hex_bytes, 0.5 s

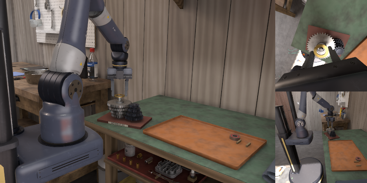R -78 294 1139, 0 100 0, 99 0 11, 49. Base. Camera 422, 1 24 97, 100 -2 0

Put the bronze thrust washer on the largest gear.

8088049128008008009D1800800800
